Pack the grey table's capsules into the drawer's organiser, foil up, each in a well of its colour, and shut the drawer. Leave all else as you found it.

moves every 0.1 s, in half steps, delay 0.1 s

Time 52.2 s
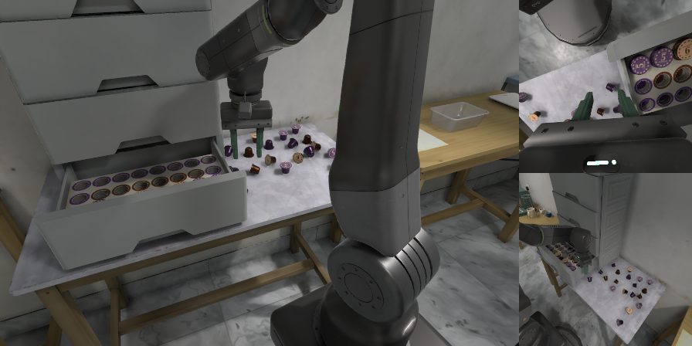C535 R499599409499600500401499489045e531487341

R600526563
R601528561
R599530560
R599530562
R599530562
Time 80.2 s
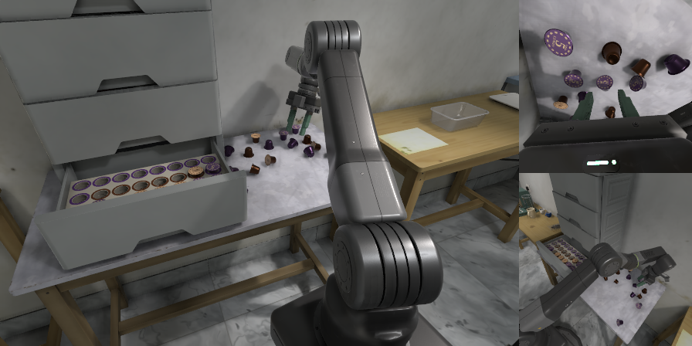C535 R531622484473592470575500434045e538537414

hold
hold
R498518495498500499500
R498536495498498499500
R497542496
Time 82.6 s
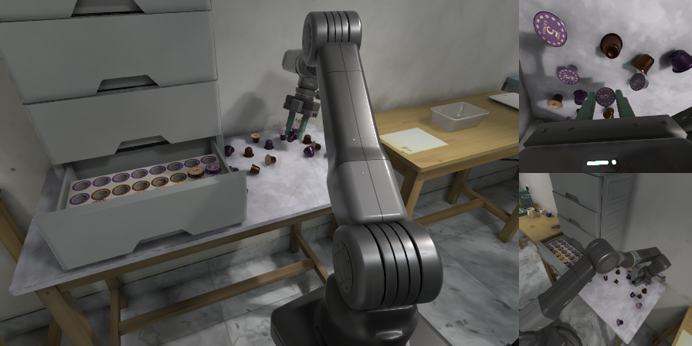C535 R528622479475593474577503437036e537532411

R455438410533488493500
R451442401536486492500
R450446398537486490500
R447452399537486490500
R445456400537484490500
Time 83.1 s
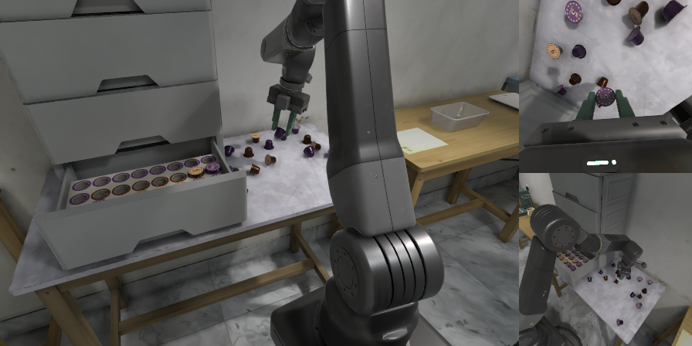C535 R514605452485599507586517452036e531496370

R441458403536484488500
R436460404536484488500
R427466411536484488500
R421470419535484485500
R411476432532486483500
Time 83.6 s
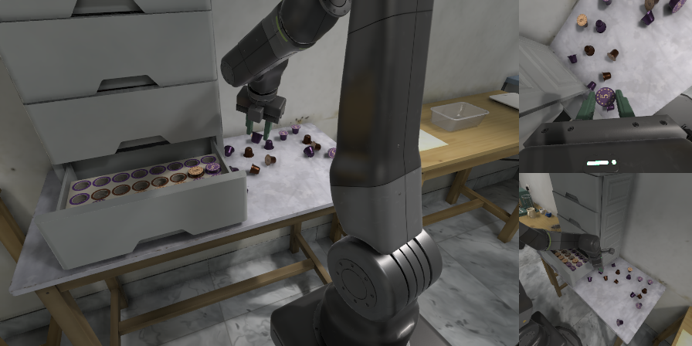C535 R495595427494592539594519472036e532486338

R404482446528488481500
R395488460526490480500
R387494469526492477500
R396504478525494479500
R411512484523496483500
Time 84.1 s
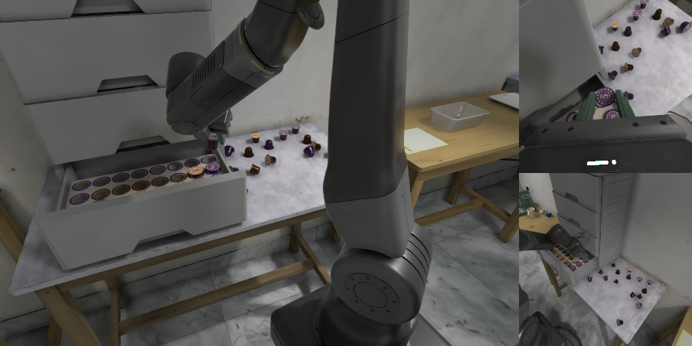C535 R467592416506579561599505484036e519488337

R439524490516498488500
R466530496510498494500
R489520499
hold
R503500499
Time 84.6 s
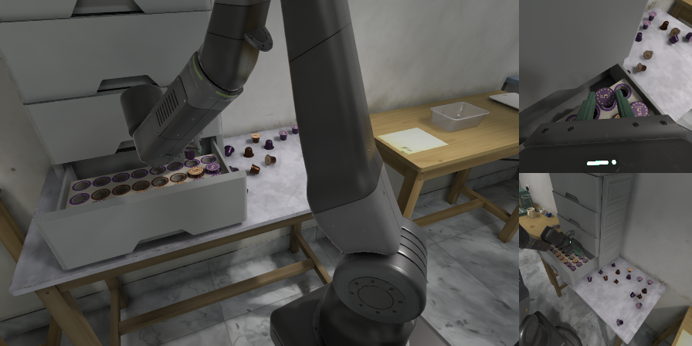C535 R457597414510573568599500486036e507492339

hold
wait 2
R504500500
R506500501
hold
hold
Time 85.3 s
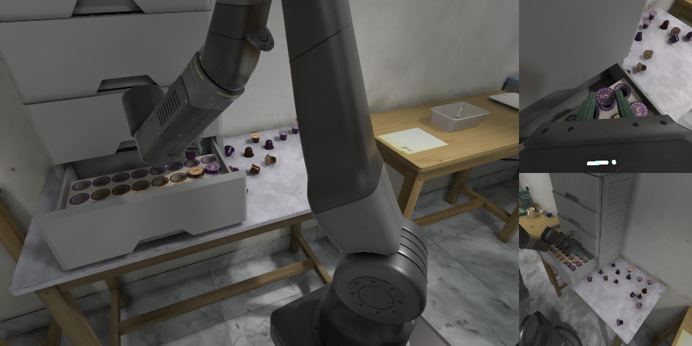C535 R458598414510573568599500486036e508492339

hold
R500514500500502500500
R499526502
R500526500
R501518498
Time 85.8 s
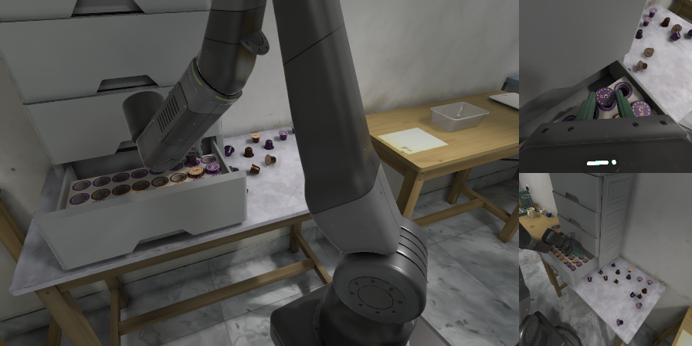C535 R458601415510573567599500485036e505493340

R500512496
R501506494
hold
R503498499500500500509
R503500499
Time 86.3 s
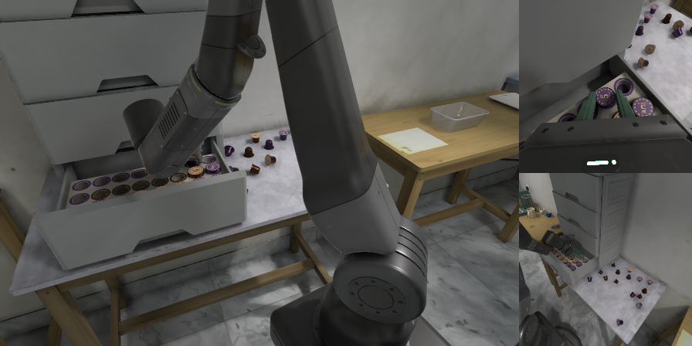C535 R457604414510573567599500485036e503494341

hold
hold
hold
hold
R508476502498502504500
R517454502497508510500
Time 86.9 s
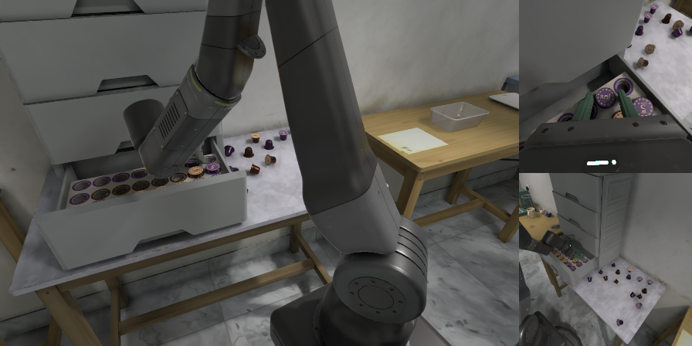C535 R458604414510573567599500485045e505494341

R541452508495518527500
R563466513492528541500
R581482518487538550500
R588494522486544556500
R587502528485548558500
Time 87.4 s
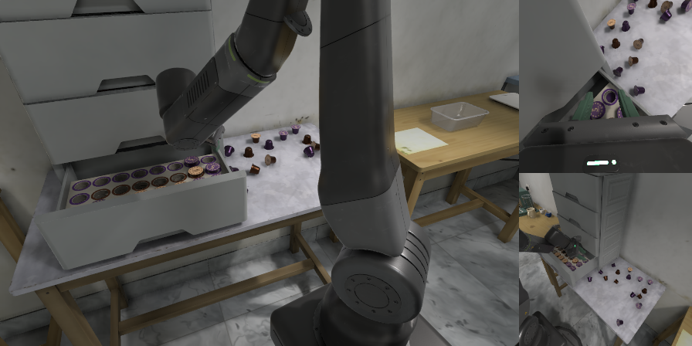C535 R470595416502579561590525464045e521488337

R585508532484552555500
R578512541482554551500
R571516549481554549500
R560518562479556543500
R549522574477558540500
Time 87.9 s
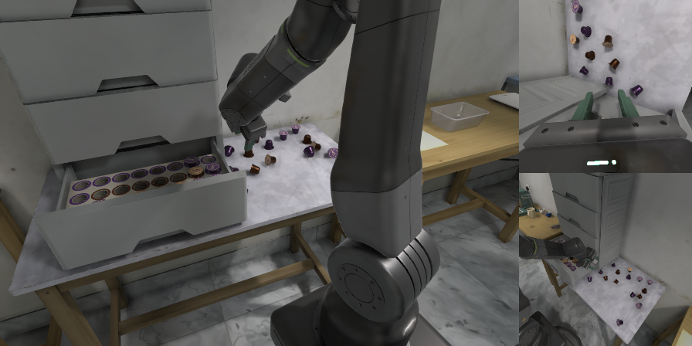C535 R492598427486585550540551424045e532486338

R536528585472560535500
R528530592470562531500
R516530597466564525500
R508530600465566520500
R503532601466566513500
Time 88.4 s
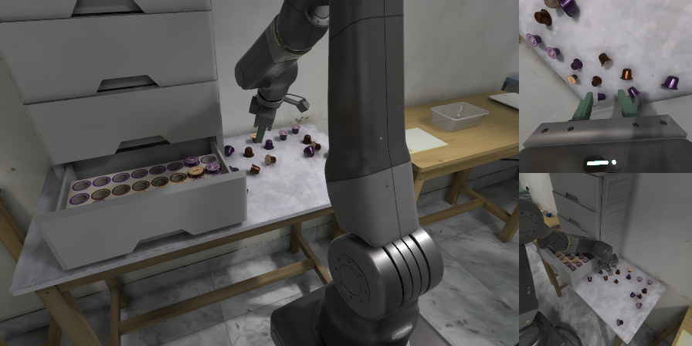C535 R502606453483593534469527409045e526495366

R495532602466566509500
R488532603465566502500
R486532602468566496500
R486532590472560492500
R486530577477552492500
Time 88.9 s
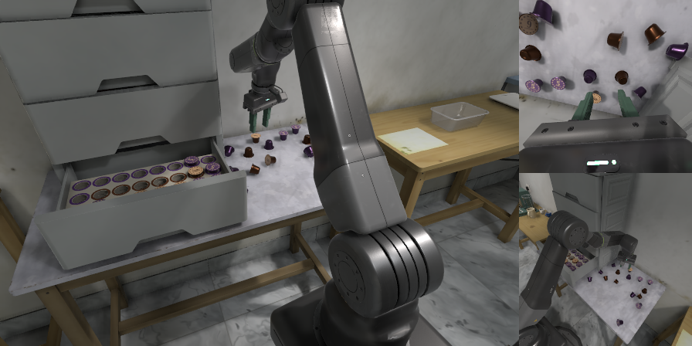C535 R499615481494599509419501441045e517520396

R489530555486538492500
R493530535494524494500
R497516514
R500504504500502500500
hold
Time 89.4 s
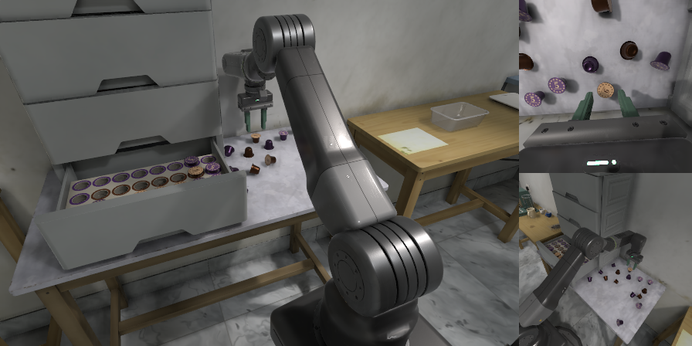C535 R498622492500600500407500463045e513534406

hold
R499498497
hold
R498506499
R498520499
R498528499
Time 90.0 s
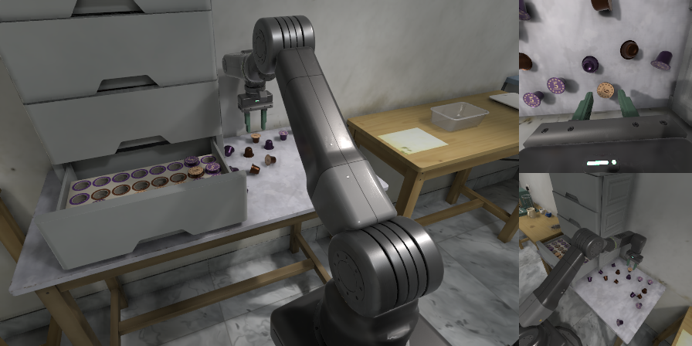C535 R497625492500600500407500463045e513535407

R498524499
R499518497
R501512498
R501508498
hold
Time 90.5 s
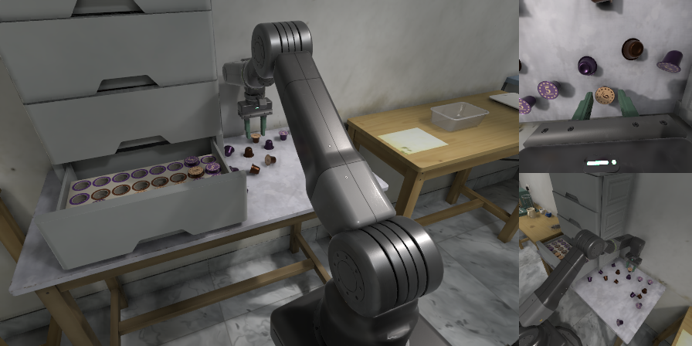C535 R497630492500600500407500463045e512537408

hold
R501498498500500500489
hold
hold
hold
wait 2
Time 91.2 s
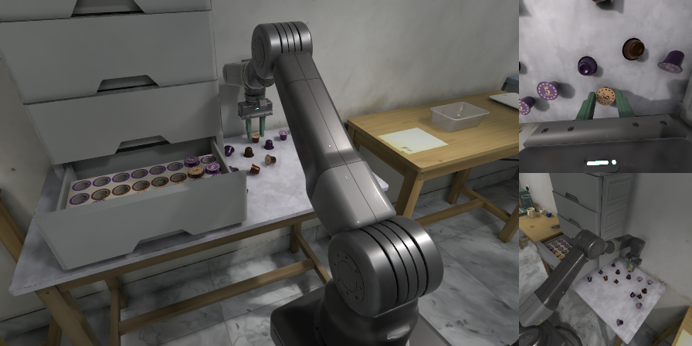C535 R497630492500600500407500463036e512537408

hold
hold
hold
R499498497
R497498496
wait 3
R500476491502500501500
R503452481501500503500
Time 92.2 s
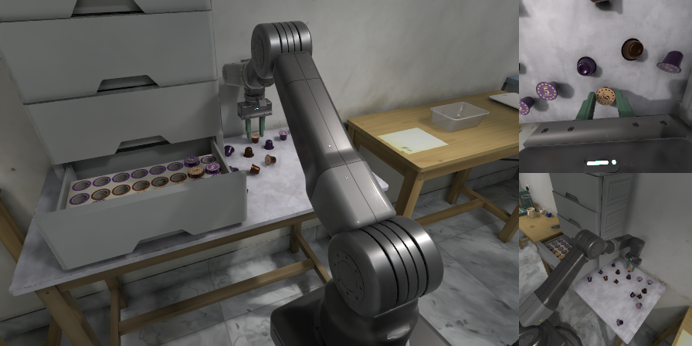C535 R497630492500600500407500463036e512537408

R504434459503498504500
R508434434503498506500
R512436409504496509500
R516444393503494511500
R516450386504494514500
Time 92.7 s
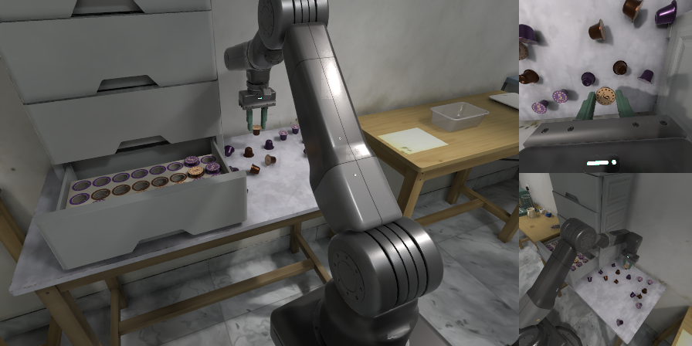C535 R499613475494600503408496461036e519512389

R515454383504494514500
R513456382504494514500
R507458381504494514500
R494460379503496511500
R480462380501498507500
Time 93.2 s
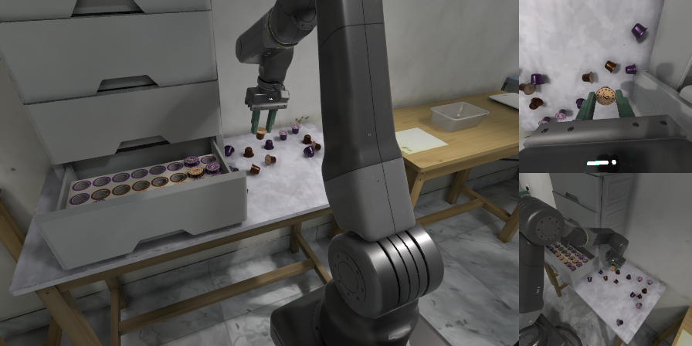C535 R502603447482598507411487456036e527495366

R461466386
R444470393497500501500
R428474401496502498500
R420478407494502494500
R410484413493504492500
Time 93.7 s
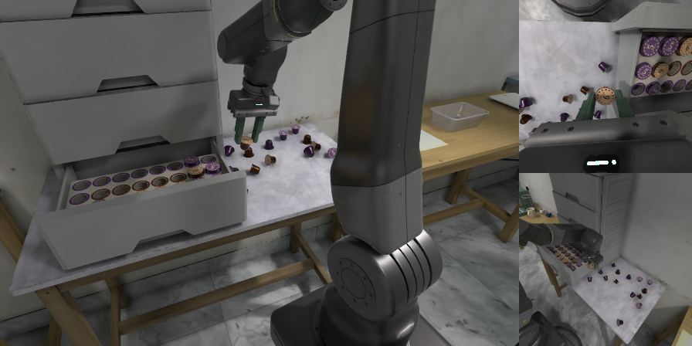C535 R488593414480598507411485456036e532486338

R404488421496504491500
R399490426496504491500
R395494428496504491500
R392498431496504491500
R390500434496504491500
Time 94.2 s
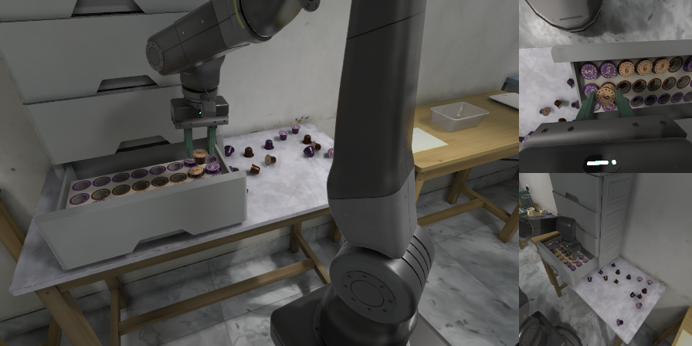C535 R464591395488599504409491460036e526486335

R392502435496504491500
R393504436496504491500
R404508442497502494500
R419514452498502495500
R444522465
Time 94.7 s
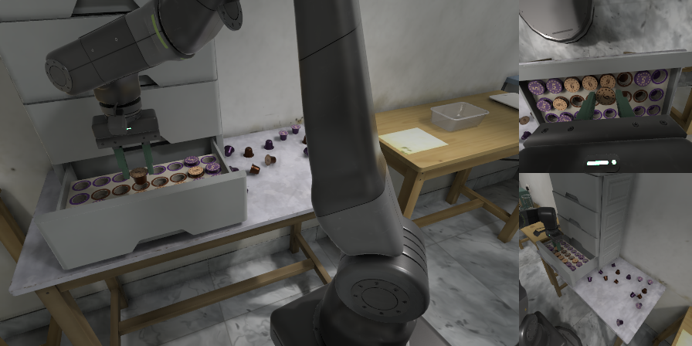C535 R436592378498600501407498463036e508491334

R466528479498500499500
R487518491
R497506496
hold
hold
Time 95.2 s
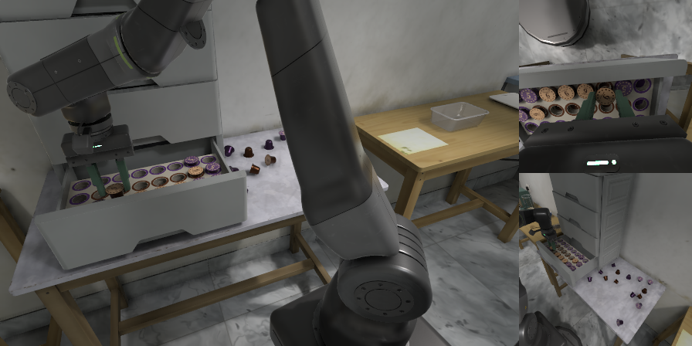C535 R427597372499600500407499463036e500495334

hold
hold
R504498502
hold
hold
R502500501
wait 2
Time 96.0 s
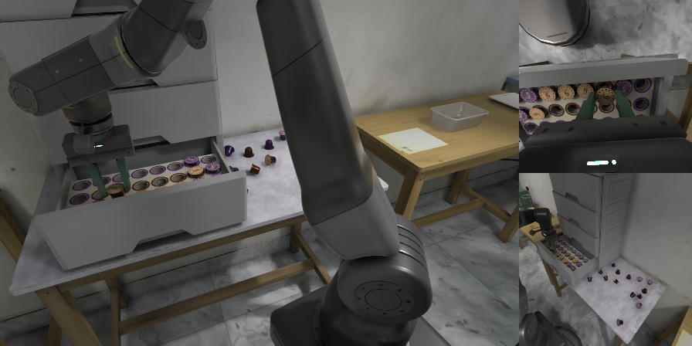C535 R427597373499600500407499463036e500495334

R503512499
R504526500499502497500
R504524500
R502514501500500500509
hold
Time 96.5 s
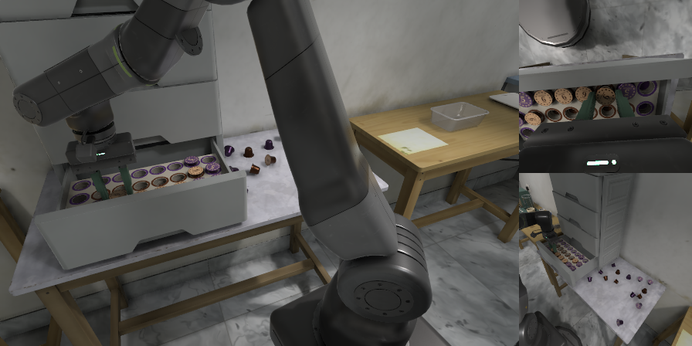C535 R427602373501600500407501464036e497496335

R503500499
hold
hold
hold
R509476505
